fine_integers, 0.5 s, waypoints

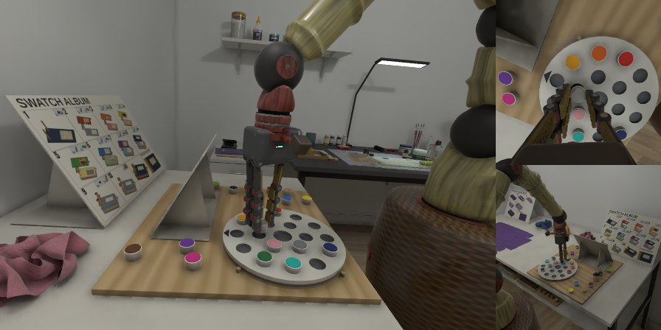R 453 293 69, 0 0 -100, -59 -81 0, 26. Base. Camera 334 701 299, 35 -89 -28, -92 -38 8
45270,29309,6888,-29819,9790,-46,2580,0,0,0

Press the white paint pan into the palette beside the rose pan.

45366,29407,4974,-29829,9792,-29,1693,5,1,-2
